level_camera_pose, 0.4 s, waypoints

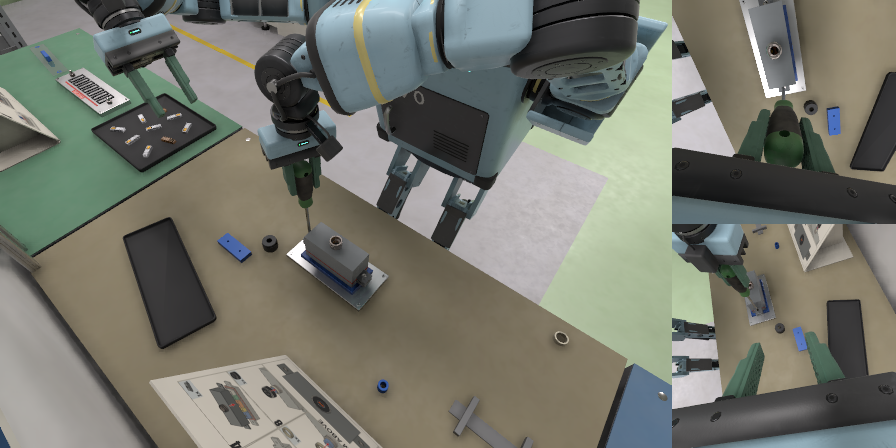R -271 338 529, 46 75 -47, -71 -1 -70, 49. L -61 451 449, 1 100 0, -91 1 -42, 33. Base. Camera 1504, -1 78 62, 100 1 0
R432585382546575453429499430049 L485613362501600500409501458033 B500500500

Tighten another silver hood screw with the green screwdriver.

L485613362501600500400501501000
